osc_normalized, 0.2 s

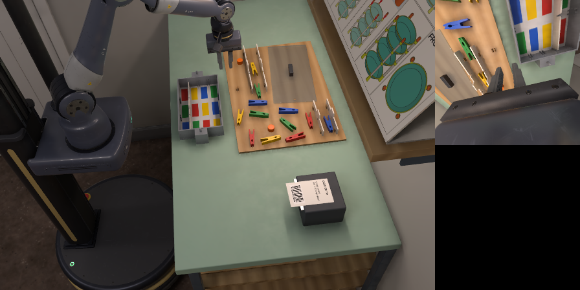R 515 215 942, 0 0 -100, -100 -7 0, 22. Base. Camera 542 -936 1922, -5 63 -77, 100 -2 -8

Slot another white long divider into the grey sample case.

[0.215, 0.179, -0.005, 0.000, 0.000, 0.000, 0.60, 0.000, 0.000, 0.000]
